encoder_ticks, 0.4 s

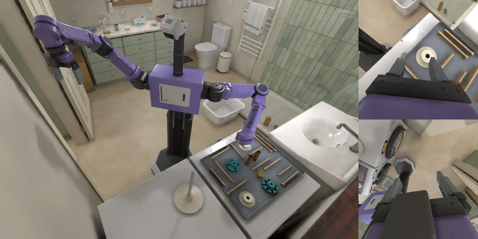R joints 169 37 27 63 68 159 113, 431 -414 580, 0 0 -100, 0 -100 0, 94. L joints 87 114 70 129 -43 -145 62, 157 487 110, -62 13 -77, 21 98 0, 58. Torso joints 822. Base. Camera 995 202 1022, -70 -13 -70, -22 97 4
3974,2465,2351,2759,2819,3855,3338,94,3035,3346,2846,3513,1557,403,2754,58,822,0,0,2048

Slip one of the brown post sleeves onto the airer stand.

3973,2464,2351,2759,2819,3855,3338,94,2969,3393,2942,3260,1816,498,2951,58,822,0,0,2048
